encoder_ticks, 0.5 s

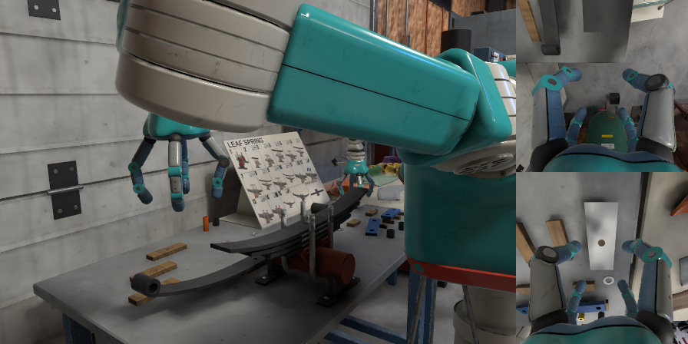R joints 55 86 -73 77 -80 69 -31, 434 -590 51, 0 0 -100, -84 -54 0, 77, tips 0 -45 123, 45 0 123, 0 45 123, -45 0 123. L joints 71 88 -48 117 -73 100 -94, 376 366 264, 0 -1 -100, -80 -60 1, 77, tips 0 45 123, 45 0 123, 0 -45 123, -45 0 123. Torso joints 428. Base. Camera 17 755 381, 51 -84 -17, -86 -52 -3
2676,3026,1218,2922,1134,2834,1693,77,0,-45,123,45,0,123,0,45,123,-45,0,123,2852,3053,1503,3382,1216,3184,974,77,0,45,123,45,0,123,0,-45,123,-45,0,123,428,0,0,2048

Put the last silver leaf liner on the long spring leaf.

2645,2995,1211,2898,1125,2794,1687,77,0,-45,123,45,0,123,0,45,123,-46,0,123,2852,3054,1503,3383,1216,3184,974,77,0,46,123,45,0,123,0,-46,123,-46,0,123,428,0,0,2048
